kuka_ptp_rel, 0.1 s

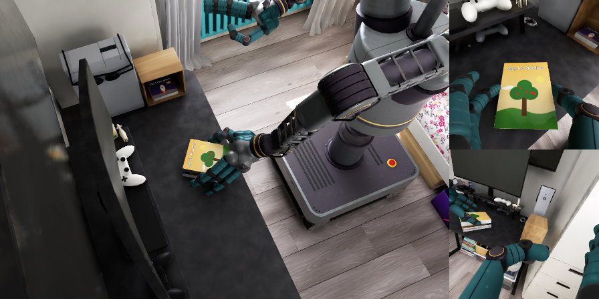R joints 60 57 -6 133 108 85 -134, 521 -384 229, 96 22 -16, 26 -93 27, 102, tips 0 33 180, 37 164 206, 0 164 206, -37 164 206. L joints 2 69 -5 110 -21 -41 67, 758 3 71, 62 -39 -68, -56 -83 -4, 123, tips 0 81 232, 37 -124 232, 0 -71 234, -37 -124 232. Torso joints 223. Camera 1003 684 1602, -18 -41 -90, -92 39 2

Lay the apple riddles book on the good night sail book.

R: GRIP(102.5)
R: SET_thumb({thumb_x 0.0, thumb_y 0.0, thumb_z -1.5})
L: PTP_REL {A1 0.27, A2 0.49, A3 0.02, A4 -0.45, A5 -0.19, A6 -0.05, A7 -0.04}
L: GRIP(108.5)
